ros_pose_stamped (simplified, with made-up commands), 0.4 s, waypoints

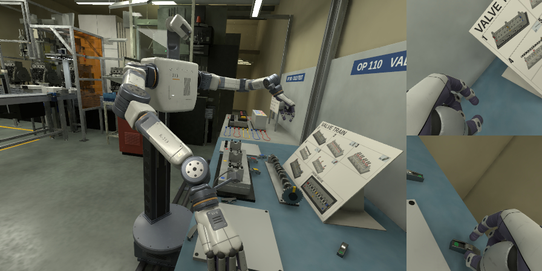R 787 -382 884, 20 -3 -98, 92 -33 20, 0, tips 18 47 122, 21 80 126, 7 44 74, -10 40 66, -21 39 59. L 545 420 1103, 0 0 -100, -95 -30 0, 0, tips 16 -48 121, 21 -80 125, 6 -43 74, -10 -40 66, -22 -39 59. Base. Camera 939 -646 1270, -67 69 -28, 71 71 7
right_pose: {position: {x: 0.7872, y: -0.3820, z: 0.8835}, orientation: {x: 0.813, y: 0.574, z: 0.075, w: 0.070}}
right_gripper: {position: 0.0002}
right_thumb: {thumb_x: 0.0177, thumb_y: 0.0467, thumb_z: 0.1221}
right_index: {index_x: 0.0209, index_y: 0.0803, index_z: 0.1256}
right_middle: {middle_x: 0.0066, middle_y: 0.0436, middle_z: 0.0740}
right_ring: {ring_x: -0.0097, ring_y: 0.0404, ring_z: 0.0656}
right_little: {little_x: -0.0214, little_y: 0.0393, little_z: 0.0592}
left_pose: {position: {x: 0.5449, y: 0.4202, z: 1.1028}, orientation: {x: 0.805, y: -0.593, z: 0.000, w: 0.001}}
left_gripper: {position: 0.0000}
left_thumb: {thumb_x: 0.0164, thumb_y: -0.0477, thumb_z: 0.1210}
left_index: {index_x: 0.0210, index_y: -0.0805, index_z: 0.1251}
left_middle: {middle_x: 0.0060, middle_y: -0.0432, middle_z: 0.0745}
left_ring: {ring_x: -0.0099, ring_y: -0.0400, ring_z: 0.0657}
left_little: {little_x: -0.0216, little_y: -0.0387, little_z: 0.0591}
base: {forward: 0.0000, left: 0.0000, turn_left: 0.000}

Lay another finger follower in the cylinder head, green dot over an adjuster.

right_pose: {position: {x: 0.7870, y: -0.3823, z: 0.8723}, orientation: {x: 0.814, y: 0.571, z: 0.075, w: 0.070}}
right_gripper: {position: 0.0000}
right_thumb: {thumb_x: 0.0178, thumb_y: 0.0468, thumb_z: 0.1221}
right_index: {index_x: 0.0208, index_y: 0.0805, index_z: 0.1256}
right_middle: {middle_x: 0.0066, middle_y: 0.0436, middle_z: 0.0737}
right_ring: {ring_x: -0.0097, ring_y: 0.0404, ring_z: 0.0652}
right_little: {little_x: -0.0212, little_y: 0.0393, little_z: 0.0592}
left_pose: {position: {x: 0.5450, y: 0.4198, z: 1.1028}, orientation: {x: 0.802, y: -0.597, z: 0.003, w: 0.000}}
left_thumb: {thumb_x: 0.0165, thumb_y: -0.0475, thumb_z: 0.1211}
left_middle: {middle_x: 0.0060, middle_y: -0.0432, middle_z: 0.0746}
left_ring: {ring_x: -0.0099, ring_y: -0.0400, ring_z: 0.0658}
left_little: {little_x: -0.0214, little_y: -0.0387, little_z: 0.0591}
base: {forward: -0.0003, left: 0.0004, turn_left: 0.000}
